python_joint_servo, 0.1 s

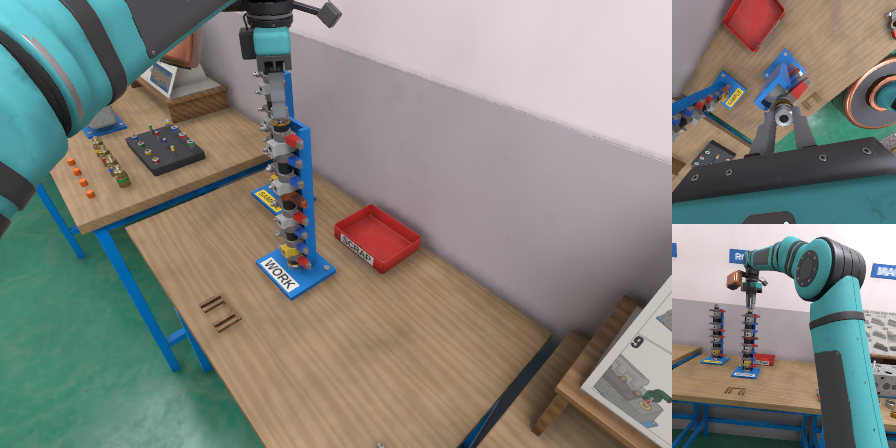R joints -37 16 64 0 99 -117, 660 448 383, 0 0 -100, -44 -90 0, 23. Base. Camera 406 -83 633, 43 63 -65, 82 -57 0
arm.servo_j([-0.642, 0.284, 1.125, 0.001, 1.729, -2.040])
arm.gripper.move(0.023)
base.move(0.000, 0.000, 0.000)

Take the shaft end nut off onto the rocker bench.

arm.servo_j([-0.642, 0.287, 1.117, 0.000, 1.737, -2.538])
arm.gripper.move(0.000)
